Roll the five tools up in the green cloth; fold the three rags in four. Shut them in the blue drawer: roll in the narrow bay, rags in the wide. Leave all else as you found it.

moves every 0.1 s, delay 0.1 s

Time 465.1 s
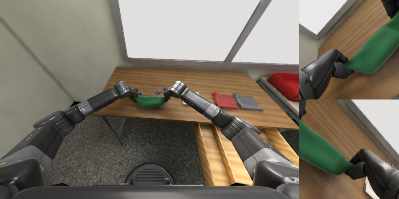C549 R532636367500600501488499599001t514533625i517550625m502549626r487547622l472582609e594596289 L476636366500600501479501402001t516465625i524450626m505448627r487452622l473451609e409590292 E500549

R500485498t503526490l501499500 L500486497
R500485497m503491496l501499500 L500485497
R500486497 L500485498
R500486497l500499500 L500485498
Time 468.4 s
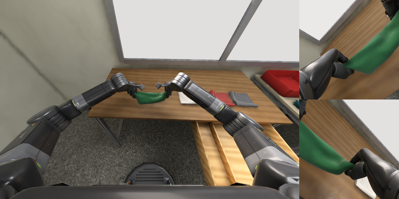C549 R532623366500600501488499599001t513532625i517547624m505550627r487547622l472572609e595592292 L476623365500600501479501402001t516465625i524450626m505448627r487452622l473451609e407585294 E500549

B501502493
B500502493
Rl500499500 B500502492
B500502491
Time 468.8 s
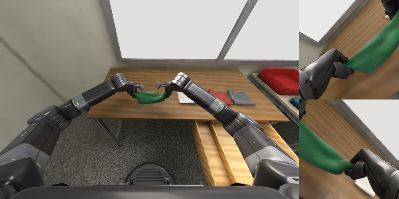C549 R532624366500600500488500599001t513532625i517547624m505550627r487547622l473571609e595592291 L476624365500600501479501402001t516465625i524450626m505448627r487452622l473451609e407585294 E500549

B501502491
Rl500499500 B501502492
B500502492
B500502491
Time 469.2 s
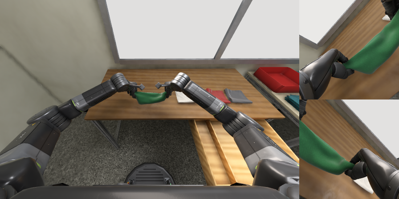C549 R532623366500600501488499599001t513532625i517547624m505550627r487547622l473570609e595592292 L476623365500600501479501402001t516465625i524450626m505448627r487452622l473451609e407585294 E500549

Rl500499500 B500503491
B501503491
Rl500499500 B501502491
Rl500499500 B500502491
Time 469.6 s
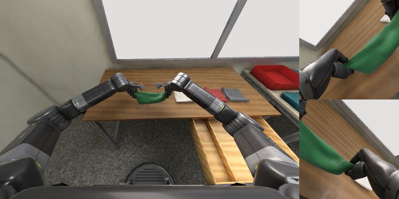C549 R532623366500600501488499599001t513532625i517547624m505550627r487547622l472569609e595592292 L476623365500600501479501402001t516465625i524450626m505448627r487452622l473451609e407585295 E500549

B500502491
Rl500499500 B500503491
Rl500499500 B500503492
B501502492
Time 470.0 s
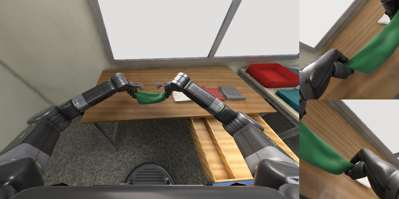C549 R532623366500600501488499599001t513532625i517547624m505550627r487547622l472568609e595592291 L476623365500600501479501402001t516465625i524450626m505448627r487452622l473451609e407585294 E500549

Rl500499500 B501502493
Rl500499500 B500502493
B500502493
Rl500498500 B500502493
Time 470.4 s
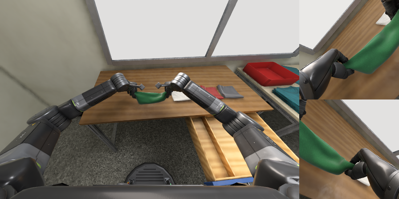C549 R532624366500600500488500599001t513532625i517547624m505550627r487547622l472567609e595592291 L476624365500600501479501402001t516465625i524450626m505448627r487452622l473451609e407585294 E500549

B500502493
B501501494
Rl501498500 B501501495
B500501495
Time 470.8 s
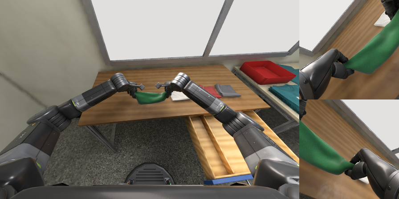C549 R532623366500600501488499599001t512532625i517547624m505550627r487547622l472565609e595592292 L476623365500600501479501402001t516465625i524450626m505448627r487452622l473451609e407585294 E500549

B500501495
Rl500499500 B500501496
Rl500499500 B500501497
B500501497
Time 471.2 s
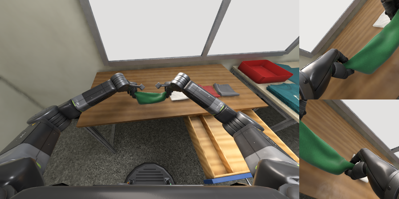C549 R532623366500600501488499599001t512532625i517547624m505549627r487547622l472564609e595592291 L476623365500600501479501402001t516465625i524450626m505448627r487452622l473451609e407585294 E500549

Rl501498500
B500501498
hold
Rl500498499
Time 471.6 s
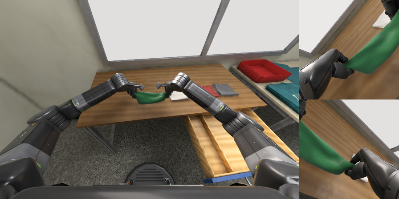C549 R532623366500600501488499599001t512532625i517547624m505549627r487547622l472562609e595592292 L476623365500600501479501402001t516465625i524450626m505448627r487452622l473451609e407585294 E500549

B500500498
B500501494
B501502494
hold
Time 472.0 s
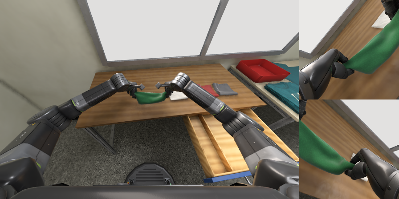C549 R532623366500600501488499599001t512532625i517547624m505549627r487547622l472560609e595592292 L476623365500600501479501402001t516465625i524450626m505448627r487452622l473451609e407585294 E500549

hold
B500500499
B500500498
B500500497
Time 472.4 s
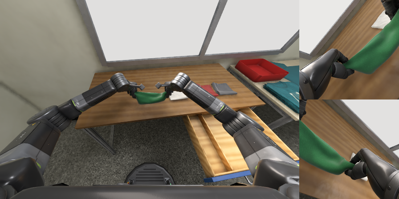C549 R532623366500600501488499599001t512532625i517547624m505549627r487547622l472560609e595592291 L476623365500600501479501402001t516465625i524450626m505448627r487452622l473451609e407585294 E500549

B500501497
B500501497
B500501496
B500501495
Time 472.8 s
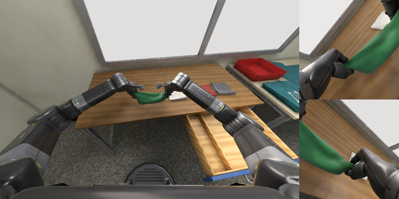C549 R532623366500600501488499599001t512532625i517547624m505549627r487547622l472560609e595592292 L476623365500600501479501402001t516465625i524450626m505448627r487452622l473451609e407585294 E500549

B500502495
B500502495
B500502494
B500501494
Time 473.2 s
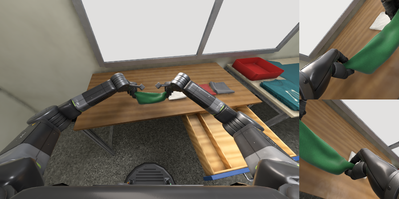C549 R532623366500600501488499599001t512532625i517547624m505549627r487547622l472560609e595592292 L476623365500600501479501402001t516465625i524450626m505448627r487452622l473451609e407585294 E500549

B500502493
B501502493
B501502492
B500502492
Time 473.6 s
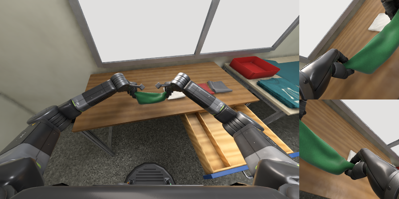C549 R532623366500600501488499599001t512532625i517547624m505549627r487547622l472560609e595592292 L476623365500600501479501402001t516465625i524450626m505448627r487452622l473451609e407585294 E500549

B500502492
B501502492
B501502492
B500503491
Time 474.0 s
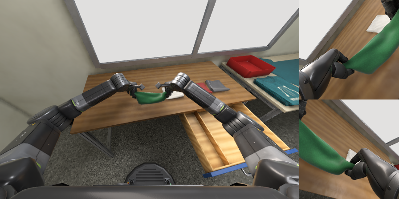C549 R532623366500600501488499599001t512532625i517547624m505549627r487547622l472560609e595592292 L476623365500600501479501402001t516465625i524450626m505448627r487452622l473451609e407585294 E500549

B500503491
B500502491
B500502491
B500502491
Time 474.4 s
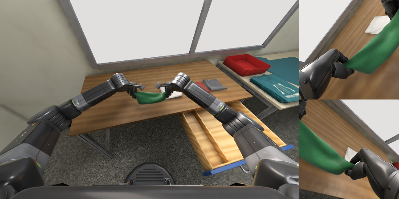C549 R532623366500600501488499599001t512532625i517547624m505549627r487547622l472560609e595592292 L476623365500600501479501402001t516465625i524450626m505448627r487452622l473451609e407585294 E500549

B501502491
B501503492
B500503492
B500502492
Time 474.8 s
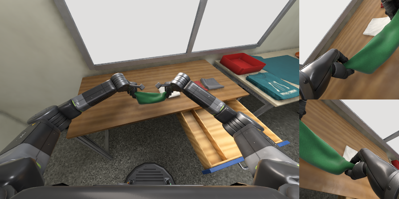C549 R532623366500600501488499599001t512532625i517547624m505549627r487547622l472560609e595592292 L476623365500600501479501402001t516465625i524450626m505448627r487452622l473451609e407585294 E500549

B501502491
B501502492
B500502492
B500502493
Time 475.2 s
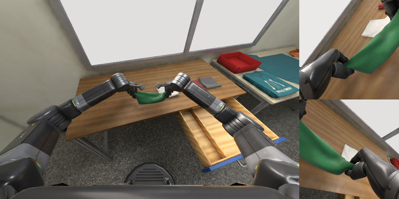C549 R532623366500600501488499599001t512532625i517547624m505549627r487547622l472560609e595592291 L476623365500600501479501402001t516465625i524450626m505448627r487452622l473451609e407585294 E500549

B500502493
B500502494
B500502494
B501501494
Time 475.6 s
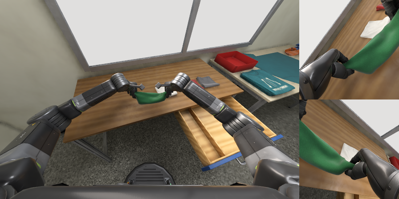C549 R532623366500600501488499599001t512532625i517547624m505549627r487547622l472560609e595592291 L476623365500600501479501402001t516465625i524450626m505448627r487452622l473451609e407585294 E500549

B501501494
B500501495
B500501496
B500501497
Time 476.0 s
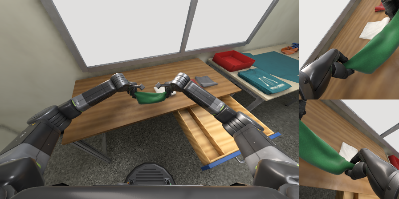C549 R532624366500600500488500599001t512532625i517547624m505549627r487547622l472560609e595592291 L476624365500600501479501402001t516465625i524450626m505448627r487452622l473451609e407585294 E500549

B500501497
B500501497
hold
B500501499
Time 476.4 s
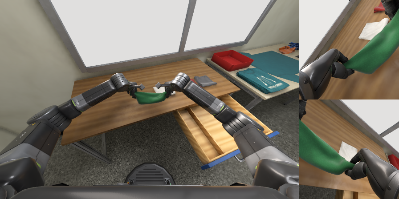C549 R532623366500600501488499599001t512532625i517547624m505549627r487547622l472560609e595592292 L476623365500600501479501402001t516465625i524450626m505448627r487452622l473451609e407585294 E500549

hold
B500500498
B500501496
B500502494
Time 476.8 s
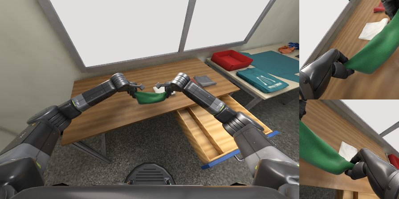C549 R532623366500600501488499599001t512532625i517547624m505549627r487547622l472560609e595592292 L476623365500600501479501402001t516465625i524450626m505448627r487452622l473451609e407585294 E500549

hold
hold
B500500499
hold
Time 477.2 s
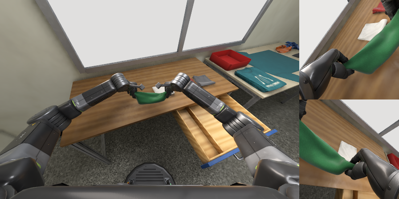C549 R532623366500600501488499599001t512532625i517547624m505549627r487547622l472560609e595592292 L476623365500600501479501402001t516465625i524450626m505448627r487452622l473451609e407585294 E500549

B500500498
B501501497
B501501496
B500501496
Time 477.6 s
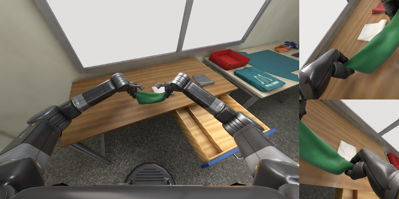C549 R532623366500600501488499599001t512532625i517547624m505549627r487547622l472560609e595592292 L476623365500600501479501402001t516465625i524450626m505448627r487452622l473451609e407585295 E500549

B500501496
B500501495
B500501495
B500502494
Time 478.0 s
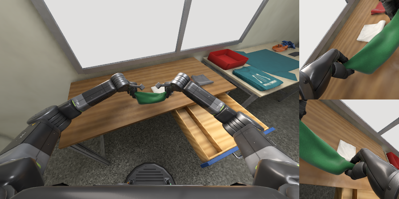C549 R532623366500600501488499599001t512532625i517547624m505549627r487547622l472560609e595592292 L476623365500600501479501402001t516465625i524450626m505448627r487452622l473451609e407585294 E500549

B500502494
B500502493
B501502493
B501502493
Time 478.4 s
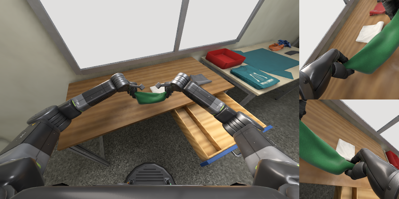C549 R532623366500600501488499599001t512532625i517547624m505549627r487547622l472560609e595592292 L476623365500600501479501402001t516465625i524450626m505448627r487452622l473451609e407585294 E500549

B500502493
B500502492
B500502491
B501502491
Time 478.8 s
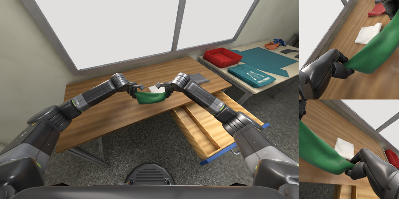C549 R532623366500600501488499599001t512532625i517547624m505549627r487547622l472560609e595592291 L476623365500600501479501402001t516465625i524450626m505448627r487452622l473451609e407585294 E500549

B501503492
B500503492
B500502491
B500502491
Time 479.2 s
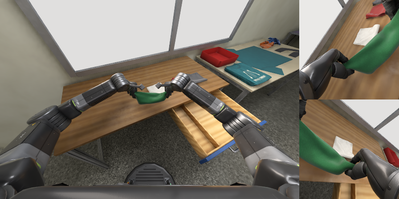C549 R532624366500600500488500599001t512532625i517547624m505549627r487547622l472560609e595592291 L476624365500600501479501402001t516465625i524450626m505449627r487452622l473451609e407585294 E500549

B500502491
B501502491
B501503491
B500503492
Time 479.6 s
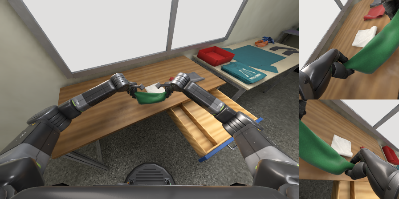C549 R532623366500600501488499599001t512532625i517547624m505549627r487547622l472560609e595592292 L476623365500600501479501402001t516465625i524450626m505449627r487452622l473451609e407585294 E500549

B500502492
B501502492
B501502492
B500502492
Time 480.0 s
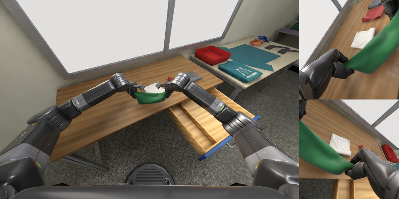C549 R532623366500600501488499599001t512532625i517547624m505549627r487547622l472560609e595592292 L476623365500600501479501402001t516465625i524450626m505449627r487452622l473451609e407585294 E500549

B500502492
B500502493
B500502493
B500502494
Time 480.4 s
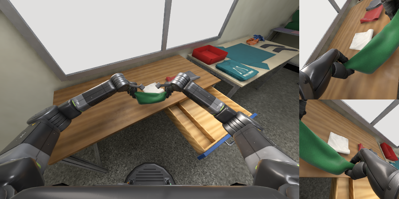C549 R532623366500600501488499599001t512532625i517547624m505549627r487547622l472560609e595592292 L476623365500600501479501402001t516465625i524450626m505449627r487452622l473451609e407585294 E500549

B501502494
B501501495
B500501495
B500501495
